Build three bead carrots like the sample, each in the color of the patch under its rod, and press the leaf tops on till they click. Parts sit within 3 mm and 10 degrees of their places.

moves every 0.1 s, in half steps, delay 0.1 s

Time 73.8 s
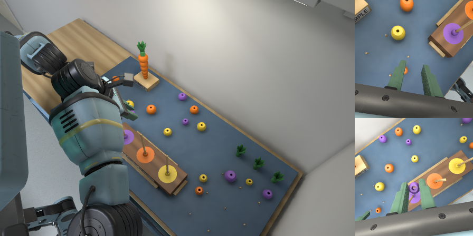C556 R465639349541588523547501412021e469607266 L431672379546588491483498401032e343648421

R481498508500496500500 L497514513
hold
L500500500
hold
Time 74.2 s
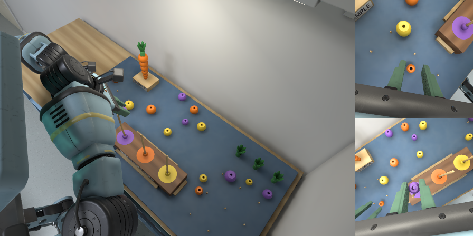C556 R463639350541588524549501413021e468606267 L431674381545589490482498402032e341648421

R490502500 L500510500
R471506500 L500530500
R467512499 L500542500
R484514499 L500542500
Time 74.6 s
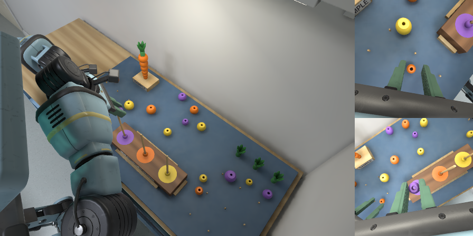C556 R458640350541588524549501413021e468606269 L430679381545589490482498402032e340650421

R498518500500500502500 L500538500
R502524500 L500532500
R500540500 L500524500
R500562500 L500514500
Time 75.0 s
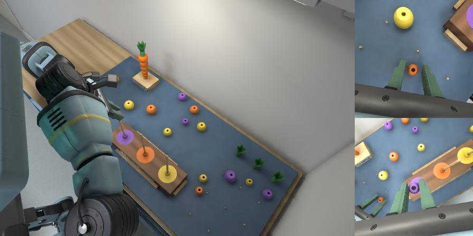C556 R458644350540588524549502413021e469608269 L430686381545589490482498402032e338652421

R500576500 L500508500
R500580500
R500580500
R500582500
